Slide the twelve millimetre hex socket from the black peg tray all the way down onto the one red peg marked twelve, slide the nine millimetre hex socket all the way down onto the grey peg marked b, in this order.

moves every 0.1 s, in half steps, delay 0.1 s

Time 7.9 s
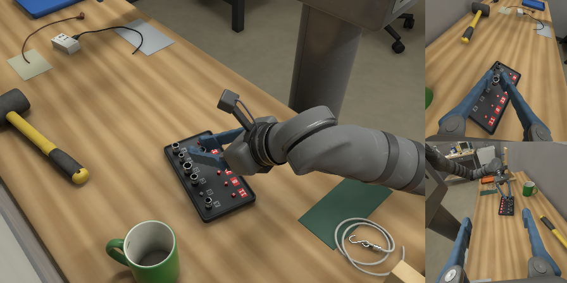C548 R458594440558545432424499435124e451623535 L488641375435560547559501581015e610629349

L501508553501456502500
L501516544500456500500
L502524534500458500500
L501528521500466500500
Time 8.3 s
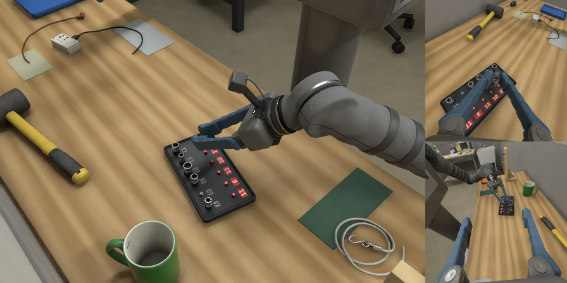C548 R458594440558545432424499435124e451623535 L489643383425559529537501593015e614637357

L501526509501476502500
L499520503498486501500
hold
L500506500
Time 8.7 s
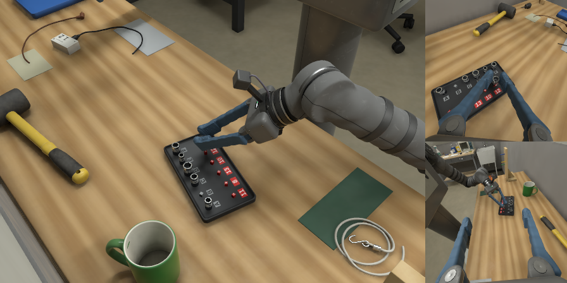C548 R458594440558545432424499435124e451623535 L489647385421559517522501598015e616642364

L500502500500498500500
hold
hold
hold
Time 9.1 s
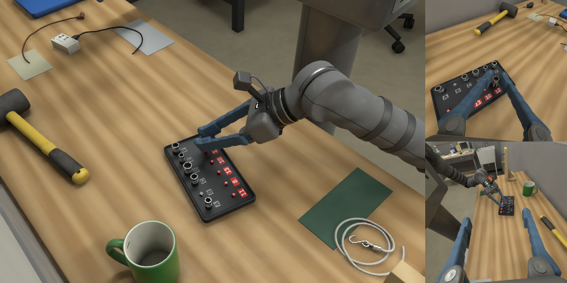C548 R458594440558545432424499435124e451623535 L489648385421559516520501598015e616642365

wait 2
L500500500502500503500
L500502500503500510500
L500504500503500517500
L502504499504500519500
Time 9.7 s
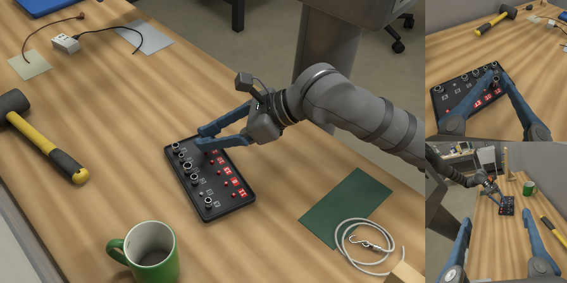C548 R458594440558545432424499435124e451623535 L489648385419557516520501598015e617643366

L502506499504500519500
L502504499503500517500
L500506500502500515500
L500506500503500512500
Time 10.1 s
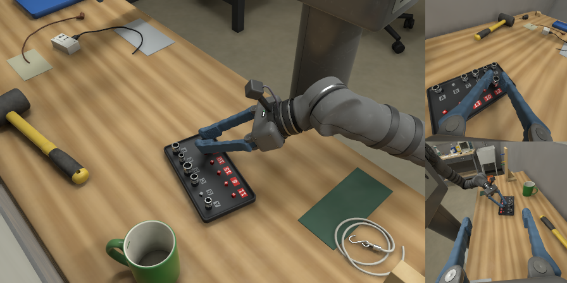C548 R458594440558545432424499435124e451623535 L489648385414548518520501598015e623645371

L500506500501500509500
L500506500501500506500
L500508500
L500508500
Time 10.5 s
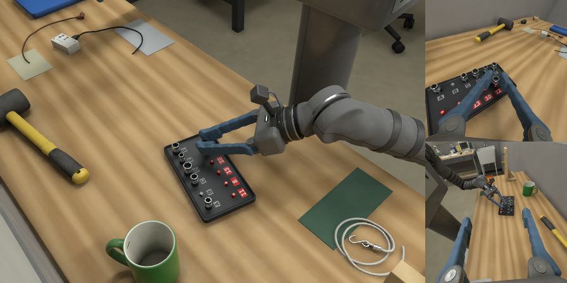C548 R458594440558545432424499435124e451623535 L489650385412544518520501598015e626645374

L500510500
L500510500
L500512500
L500512500
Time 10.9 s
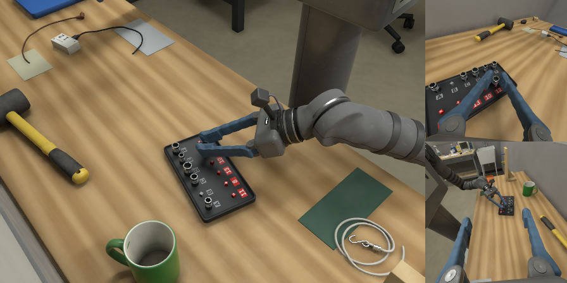C548 R458594440558545432424499435124e451623535 L489651385412543518520501598015e627646375

L500510500
hold
hold
hold
L500500500
hold
hold
hold
L500500500500500500511
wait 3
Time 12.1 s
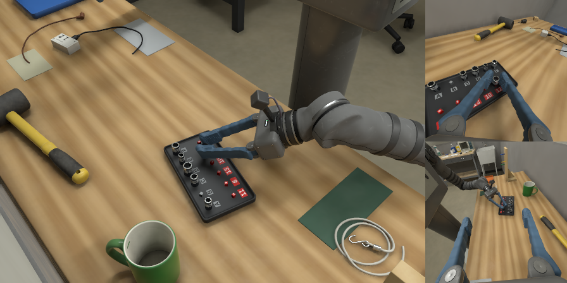C548 R458594440558545432424499435124e451623535 L489652385412543518520501598015e627646375

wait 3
L500502500
L500498500
L500488500
L502472499499502498496
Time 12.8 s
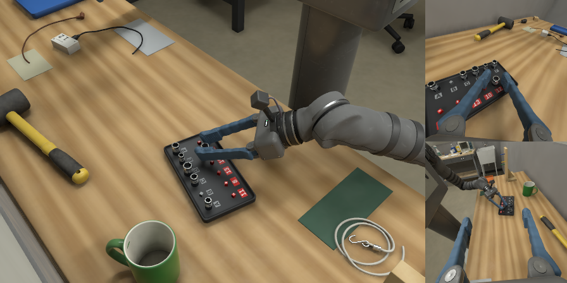C548 R458594440558545432424499435124e451623535 L489652385412543518520501598026e627646375

L501454497500504496500
L501444486498510492500
L501446460496518489500
L504460432495524484500
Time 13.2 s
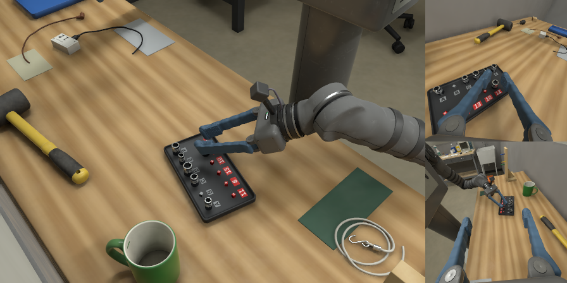C548 R458594440558545432424499435124e451623535 L489646385413545519522501597022e625644371

L506478408494528483500
L507488398494528483500
L507496391494528483500
L507496395494528483500
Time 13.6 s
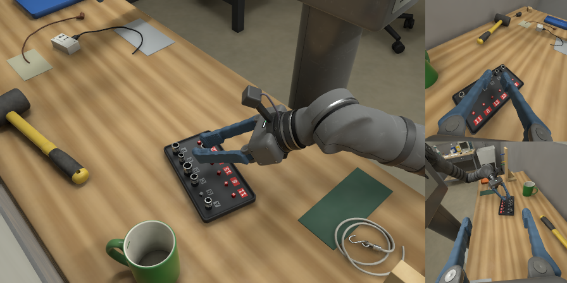C548 R458594440558545432424499435124e451623535 L490642372421554529536502593022e621632354

L506498405495524484500
L506498424496520486500
L505498450
L502498473499508494500
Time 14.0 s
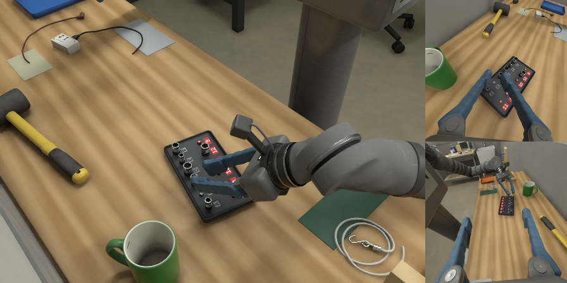C548 R458594440558545432424499435124e451623535 L491641357431561538549500587022e616622344

hold
L500500496
hold
hold
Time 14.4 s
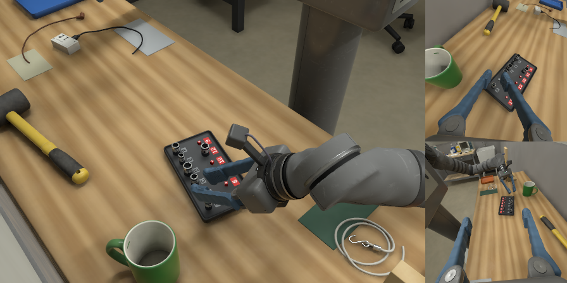C548 R458594440558545432424499435124e451623535 L491641353434563540552500586022e614620342

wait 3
L500502500500498500500
L500504500501496502500
L500510500500490504500
L500520500501482506500e522528524
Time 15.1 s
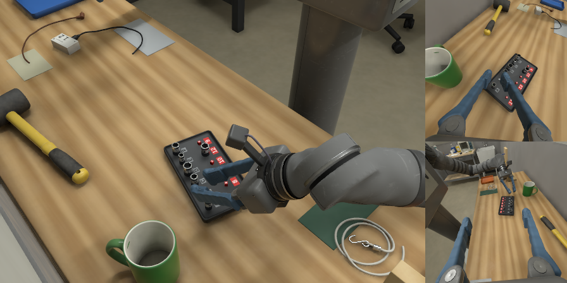C548 R458594440558545432424499435124e451623535 L491641353433563540551500586022e614620343

L499530498501474506500e531538535
L499538498502470508500
L499540498502474508500
L500540500503480505500
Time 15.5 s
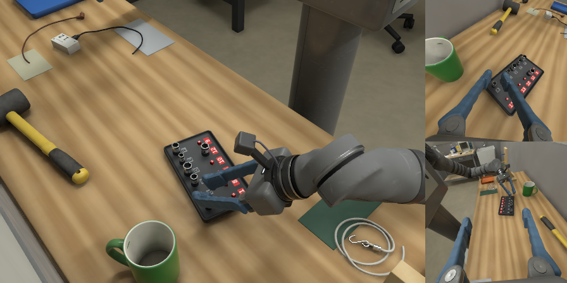C548 R458594440558545432424499435124e451623535 L491646353426560531539500592022e618625347

L499532498
L500526500
L502518499
hold
